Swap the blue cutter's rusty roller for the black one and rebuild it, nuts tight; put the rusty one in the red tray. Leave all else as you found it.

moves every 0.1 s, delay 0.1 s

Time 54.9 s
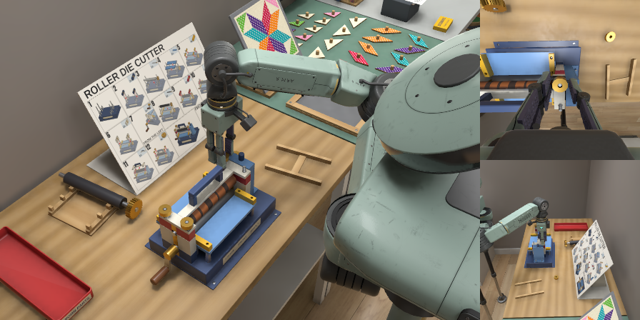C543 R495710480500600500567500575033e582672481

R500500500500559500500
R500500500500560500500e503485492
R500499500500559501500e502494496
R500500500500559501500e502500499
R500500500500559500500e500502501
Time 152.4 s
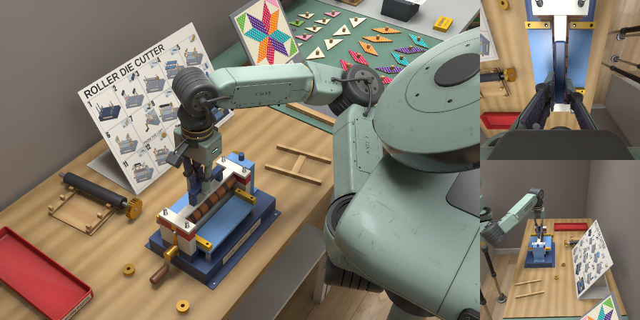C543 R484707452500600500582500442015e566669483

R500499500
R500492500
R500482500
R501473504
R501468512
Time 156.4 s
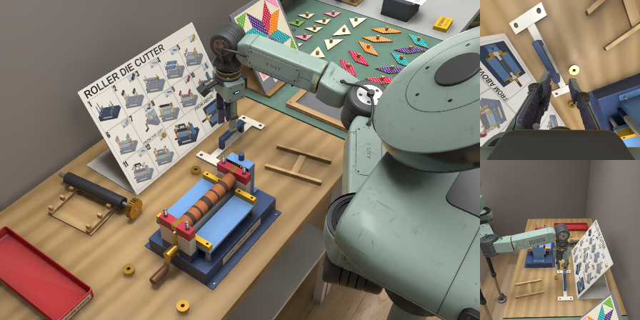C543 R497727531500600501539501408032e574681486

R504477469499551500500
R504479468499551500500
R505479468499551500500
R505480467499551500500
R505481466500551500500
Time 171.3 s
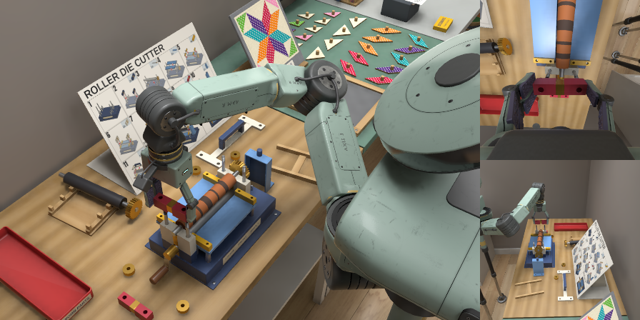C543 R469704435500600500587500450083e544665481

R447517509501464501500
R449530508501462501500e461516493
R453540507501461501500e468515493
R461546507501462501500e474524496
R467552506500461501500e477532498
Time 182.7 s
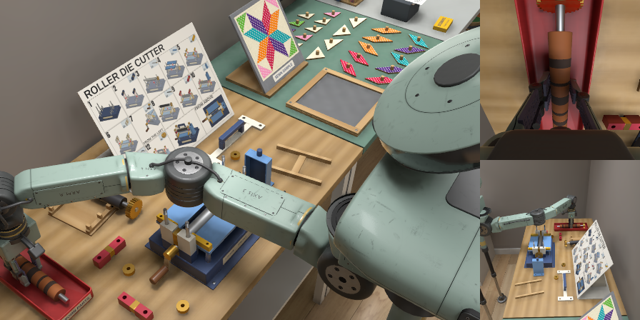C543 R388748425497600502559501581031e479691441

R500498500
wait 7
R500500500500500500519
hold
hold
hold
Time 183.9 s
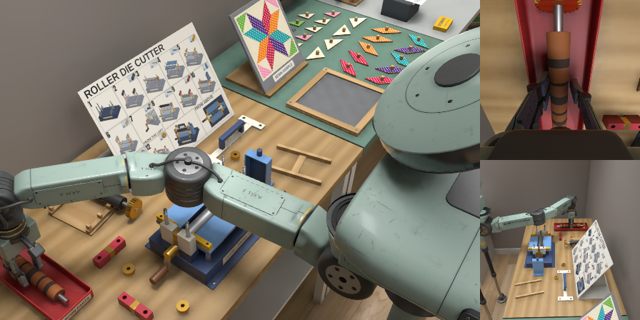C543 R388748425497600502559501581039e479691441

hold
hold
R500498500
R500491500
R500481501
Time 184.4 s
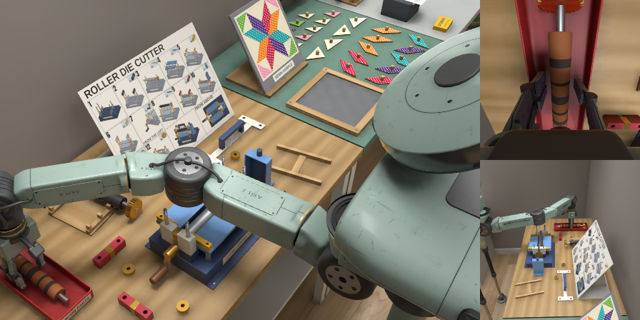C543 R388747425497600502559500581050e479691441

R502472504
R505466510500499499500
R512468525500498499500
R520475540500498499500
R524482549499498499500
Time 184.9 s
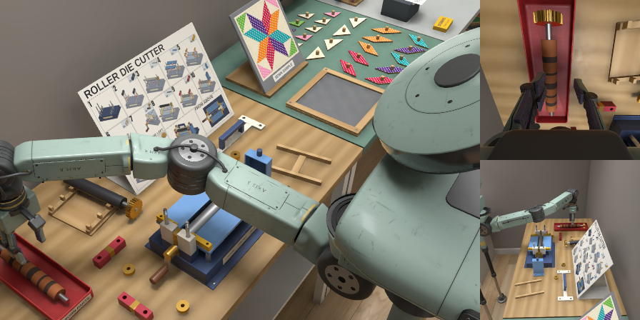C543 R392732433497600502557500582050e481683442

R524486551499497499500
R525490552500497499500
R525494551500497499500
R526498552499497499500
R526502553499497499500
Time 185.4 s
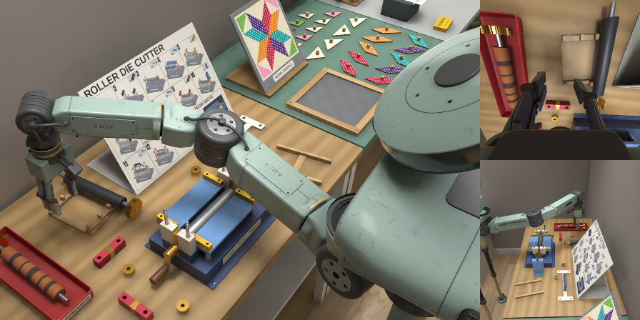C543 R405726461498600501552500585050e494680458

R524508550500498499500
R521513544500498499500
R513517528
R506517513
R502510503
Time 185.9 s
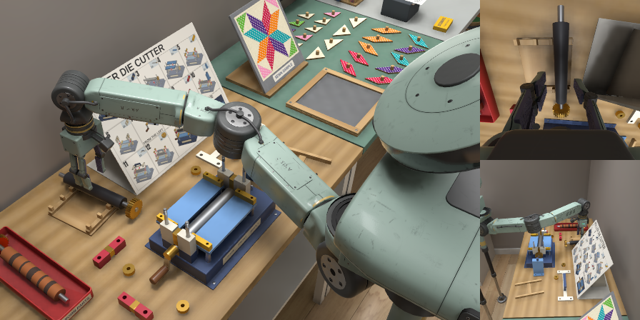C543 R415732483499600500549501587050e503683468

hold
R500499500500499500500
hold
hold
R501508498
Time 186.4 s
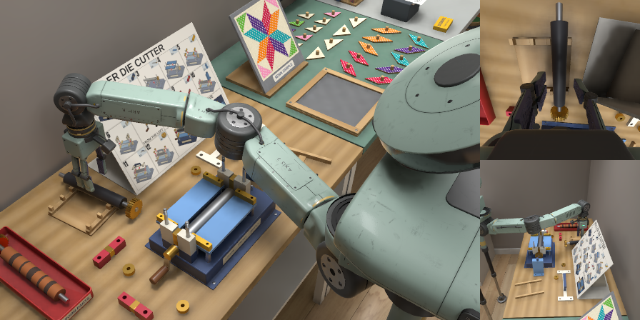C543 R415733484500600500548500588050e504684469

R501516498
R501520499
R500521499500499500500
R500521499
R500517500
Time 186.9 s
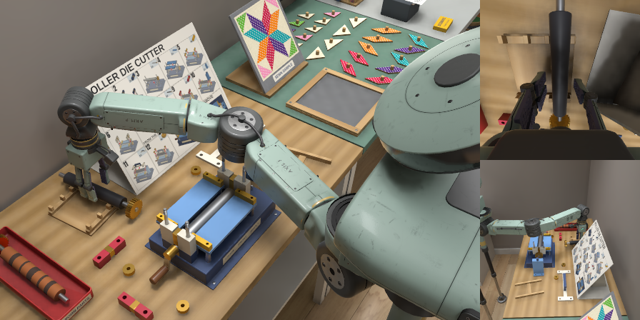C543 R416741483500600500548500588050e505688470

R500510500
hold
hold
hold
R500499500500500500468
hold
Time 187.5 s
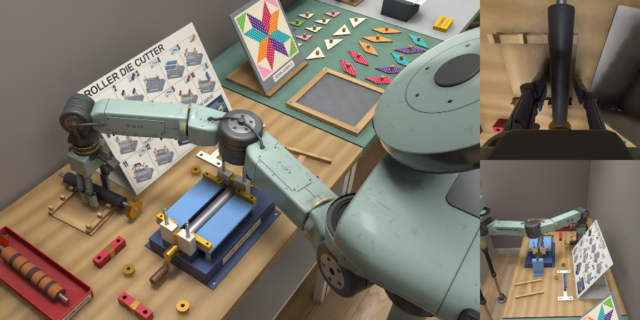C543 R416746483500600500548500588050e505690471

hold
hold
hold
hold
hold
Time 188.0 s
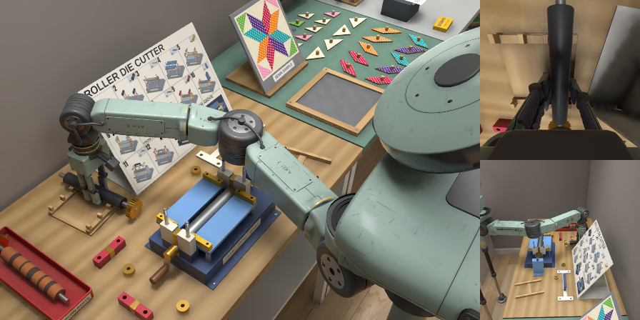C543 R416746483500600500548500588031e505690471

hold
R500495500
R500485500
R501468499
R503452498
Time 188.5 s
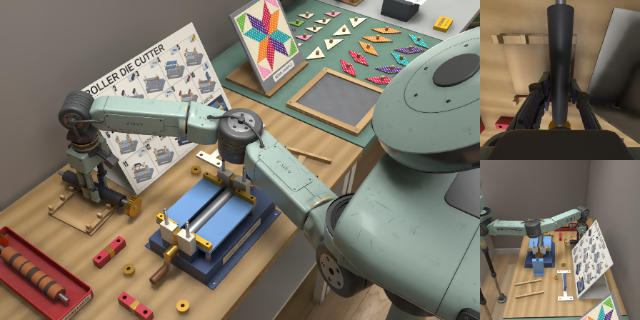C543 R416742483500600500548500588031e505689471

R507443495
R512442492
R519447489
R526450485
R532458482500504500500
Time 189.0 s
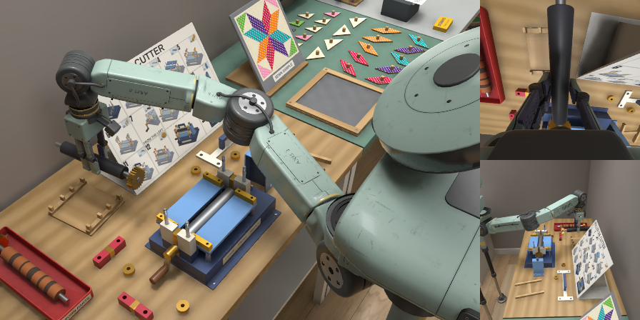C543 R422714479499600500548500588031e509675470

R537467479500510499500
R537476481499521499500
R532484485499533500500
R525491489499540500500
R520494491499541499500
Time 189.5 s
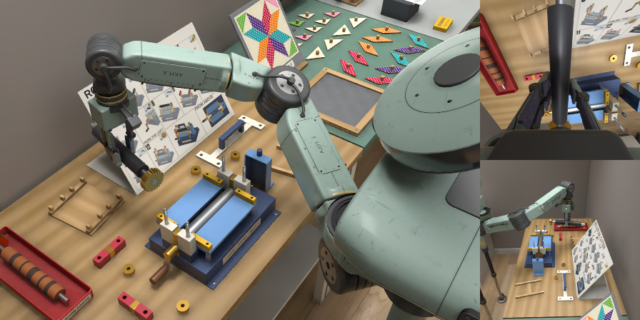C543 R441700470499600501578500563031e526665476

R517495493499543499500
R516495495499542500500
R515495495499543500500
R514496496500543500500e513497502
R513496496500543500500e512498502
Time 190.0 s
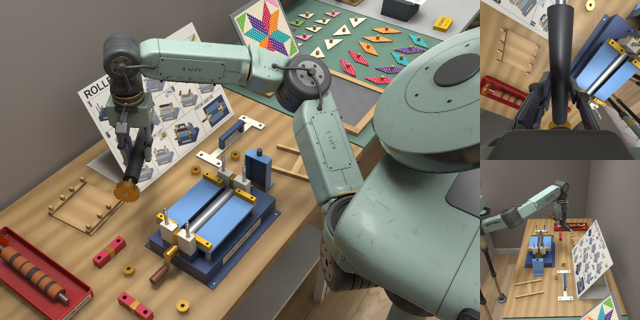C543 R450698467500600500599500486031e536659476

R513496496500543500500e512502503
R513495496500542500500e512500502
R513496496500543500500e512499502
R514496496500543500500e512499502
R514496496499543500500e514496500
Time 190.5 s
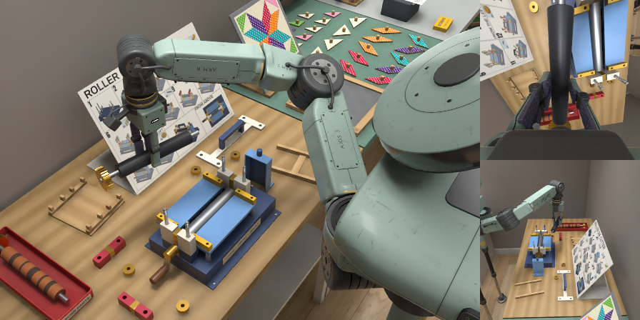C543 R457698465500600501557500418031e543658478

R513496496499542500500e512500501
R513496496500543500500e512500501
R513497496500543500500e511503502
R514496497500543500500e513498500
R514497497500542500500e512499500
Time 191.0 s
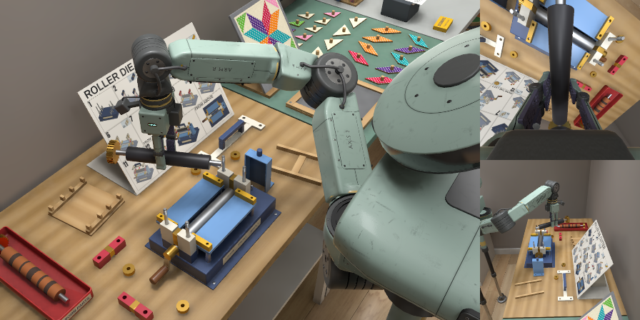C543 R464697463500600500478500402031e550659479

R513496496500542500500e513498500
R513497496499542500500e511501501
R514497497500543500500e513499500
R514498497500542500500e512501500
R514498496500543500500e513499499
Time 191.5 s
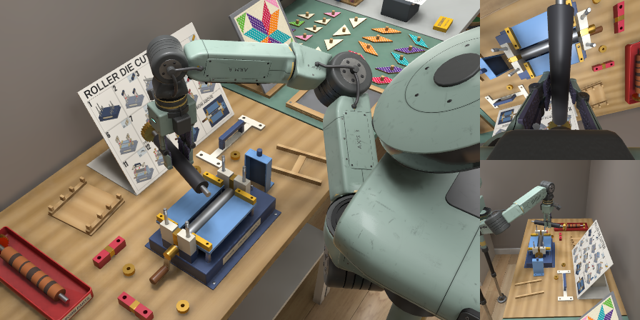C543 R472696462500600500414500449031e557658479

R514499496499543500500e514496497
R515499496499543500500e515498498
R518500496500542499500e517499498
R522503495500541499500e520503499
R522509494500534500500e523503498
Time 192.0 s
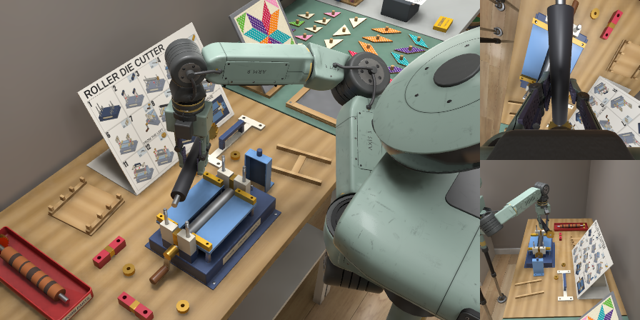C543 R481697459500600500404500529031e566657478

R520518494500524500500
R514526495500514499500
R506531498500506499500
R501528500
R500521500
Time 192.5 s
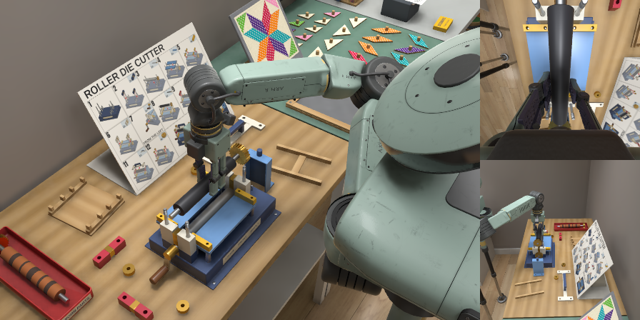C543 R488711458500600500419500559031e575660478

R500512500
hold
hold
hold
hold
hold
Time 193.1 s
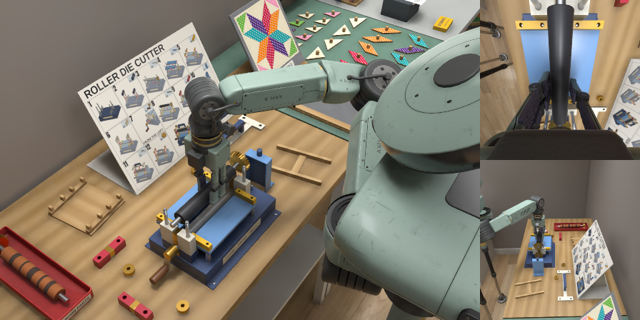C543 R488716458500600500419500558031e576663479

R501499499
R501500499500499501500
R501502500
R500503500
R500503500
R500503500
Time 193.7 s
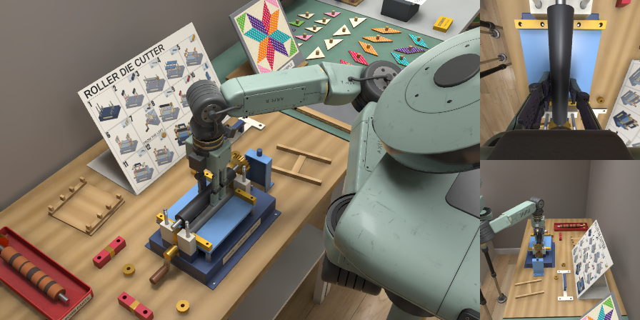C543 R488718458499600500418500558031e576664480

R501503500
R500503500
R500503500e498506503
R500503499e499505503
R500503499e499502501
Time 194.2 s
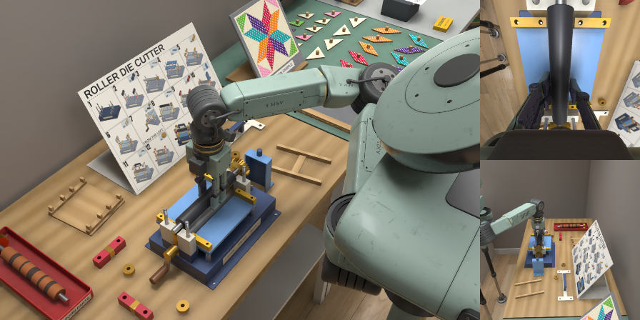C543 R488721458500600500418500558031e576665480

R500503500e499501500
hold
hold
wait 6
R501499500500500500540
R501499500500500500540
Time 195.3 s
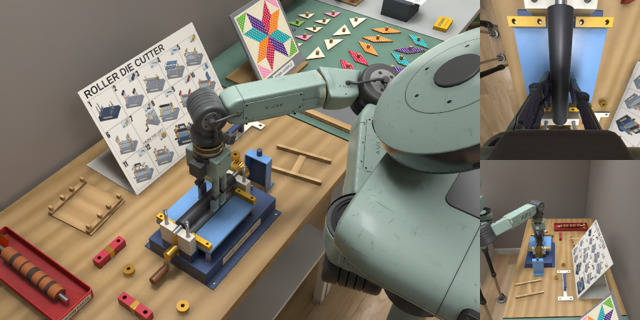C543 R488723458500600500418500558031e576666481

R500499500500500500540
R500498500500500500540
R500490500500500500540
R499481500500498500540
R496475499500487500535
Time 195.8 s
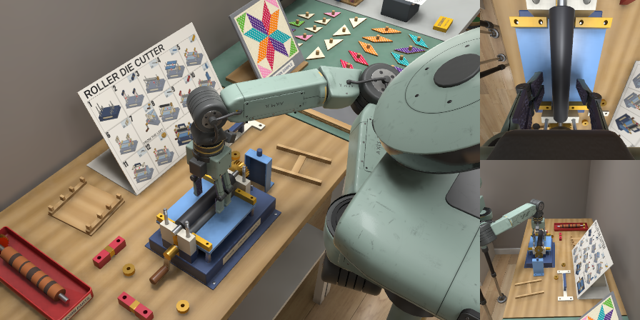C543 R488721458499600500418500558064e576666480

R492475498500475499500
R484483495500462499500
R477493493500453500500e468517512
R474500493500450500500e464521512
R473503493500449500500
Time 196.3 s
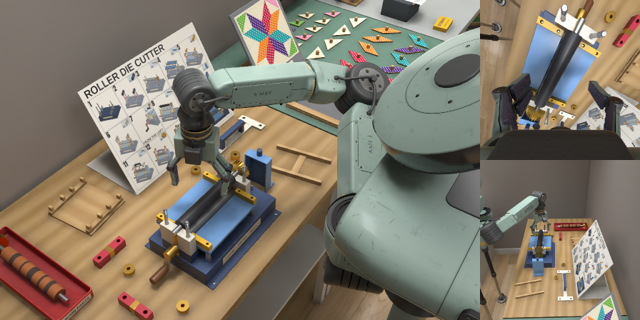C543 R482710455500600500400500506098e566668483

R474505493500448500500e470506503
R474506493500448501500e473503500
R474507493500449501500e474501499
R474509493500449501500e475501498
R474509493501448501500
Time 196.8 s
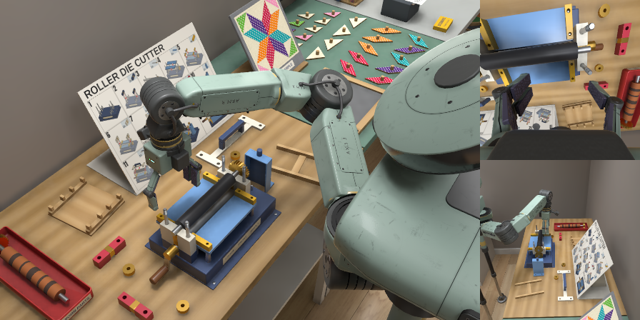C543 R467713451500600499440500420098e549673484

R475510493500448501500e474507498
R476510493500449500500e476502496
R476510493500448500500e476508497
R475512493500447501500e476512497
R476513494500448501500e480503495
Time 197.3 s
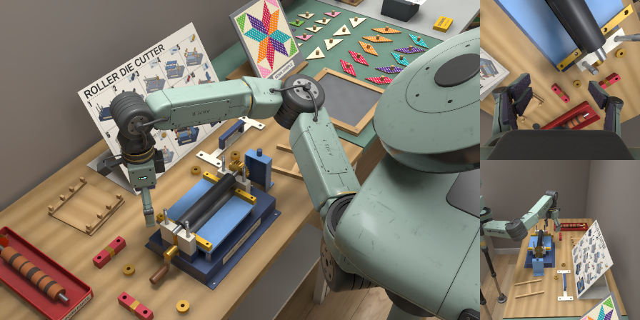C543 R453719447501600500534499406098e534676482

R477513494501449501500e480503494
R477513493500448501500
R477516494500448500500
R478516495500450500500
R480517494500448501500
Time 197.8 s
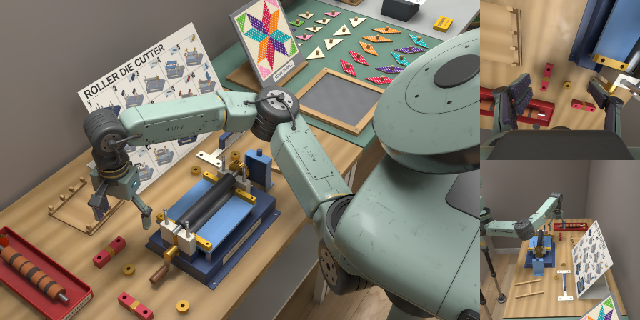C543 R440727443501600500597499477098e522681479

R482518495500451501500
R489511497500470501500
hold
hold
hold
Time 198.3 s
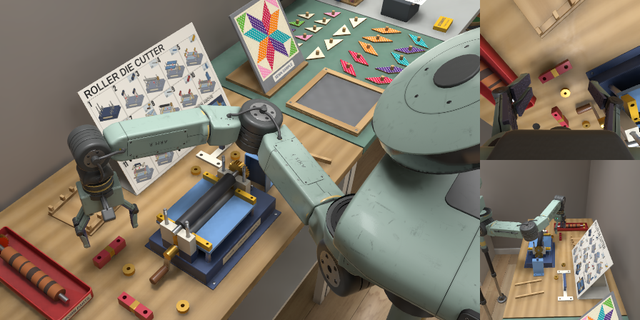C543 R433733441500600500591500542098e515687477

R494511499501479500500
R490520498501459500500
R492520497500464500500
R497515499500477500500
R499508500500489500500
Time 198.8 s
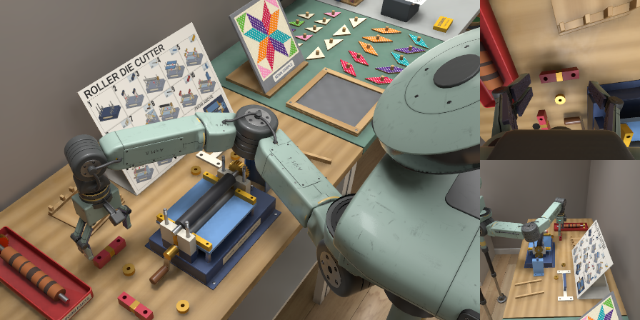C543 R430739440500600500566500575098e512691476

hold
hold
hold
R500505500
R500511500
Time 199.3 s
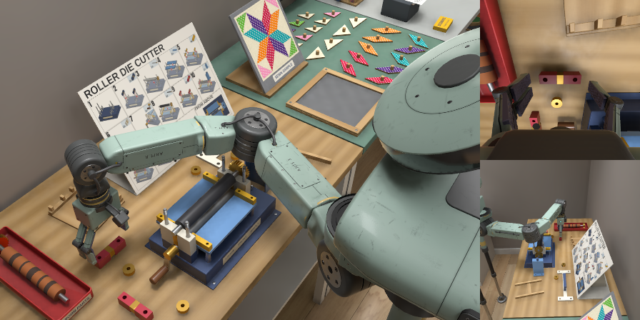C543 R430742440500600500559500581098e512692476

R501515500
R501516500
R500510500
R500503500
R500500500
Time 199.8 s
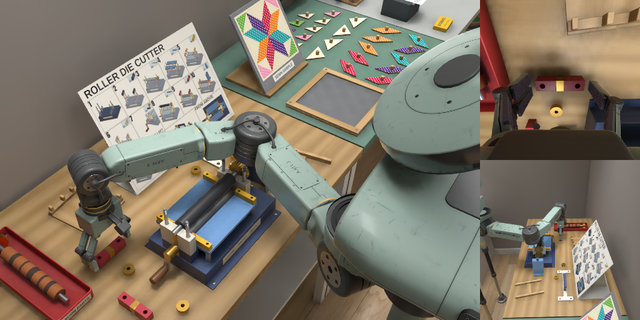C543 R430748440500600500559500581098e512695476

hold
R500501500
R500505500
R500509500
hold
R500502500
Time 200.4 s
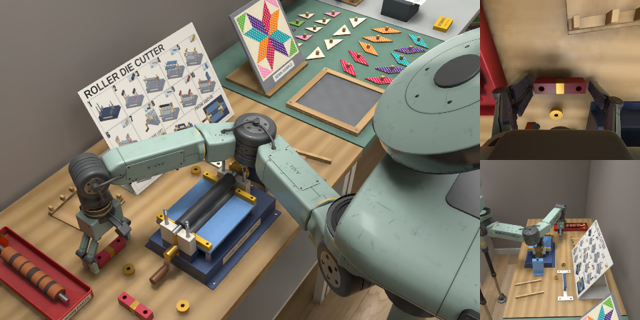C543 R430751440500600500559500581098e512696476

hold
hold
R500500500500500500476
hold
hold
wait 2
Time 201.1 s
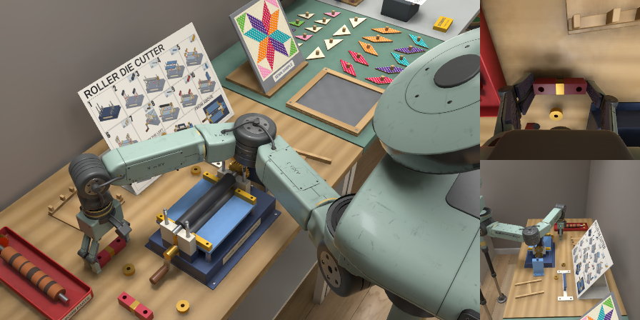C543 R430751440500600500559500581086e512697476

hold
hold
hold
R500496500
R500488500500502500500
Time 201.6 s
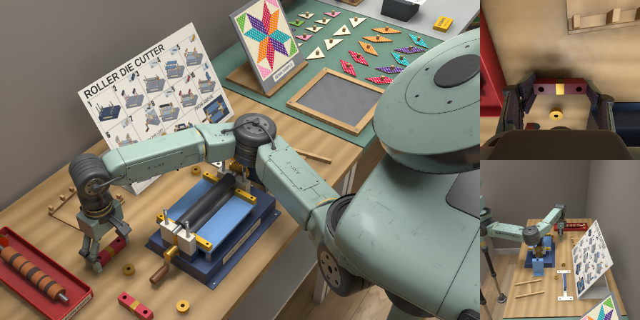C543 R430751440500600500559500581083e512697476

R502474500500510500500
R504459500500522500500
R509449498500530500500
R515446498500534500500e512459499
R521450497500533499500e517458499
